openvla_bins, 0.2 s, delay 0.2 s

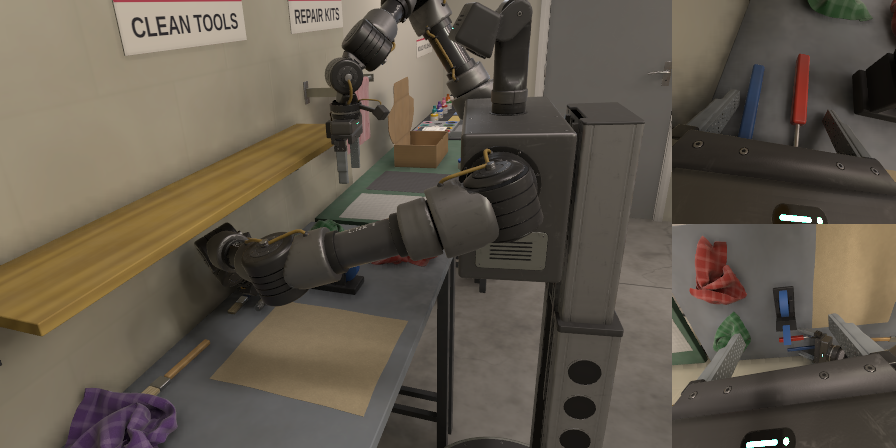R 32 -123 1137, 8 92 38, -25 39 -89, 110. L -170 154 1288, 33 30 89, 92 8 -37, 110. Base. Camera 637, -8 -92 -38

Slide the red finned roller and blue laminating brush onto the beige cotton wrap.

128 128 128 128 128 128 255 132 126 130 128 128 128 241 128 128 128
